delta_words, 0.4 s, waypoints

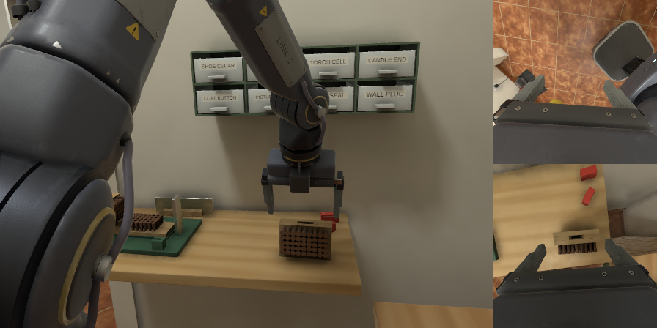R 93 286 655, 8 93 35, 97 1 -23, 110. L -599 143 481, -1 100 9, 63 8 -78, 110. Camera 395, -1 29 96, 100 4 0

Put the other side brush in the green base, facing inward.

R right 8 down 55 away 19 tipaway 0 L left 1 up 1 tipaway 0
